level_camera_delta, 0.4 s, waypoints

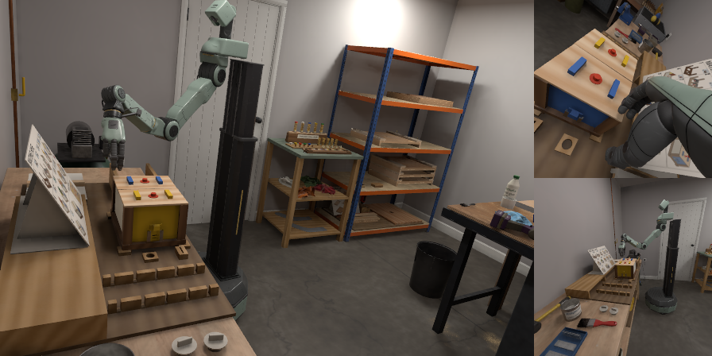R -511 458 1418, -2 100 5, 35 5 -93, 66, tips 20 14 149, 31 98 150, 8 99 150, -13 48 80. Base. Camera 679, 4 29 96, 99 -15 0

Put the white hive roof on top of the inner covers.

R407526528496497506480t500508500i500489500m500488500r500500499 B500500500
